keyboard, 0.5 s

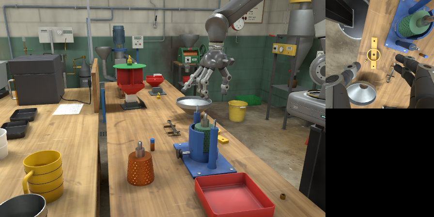R 213 264 1067, -2 100 -1, -88 -2 -47, 93, tips 0 -65 176, 30 50 178, 0 51 178, -30 125 157. Camera 486, 0 30 95, 100 0 0

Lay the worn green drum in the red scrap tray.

> a36 r8 s106 k1 j2 x33 thumb 0 16 0 index 0 -11 0 middle 0 -11 0
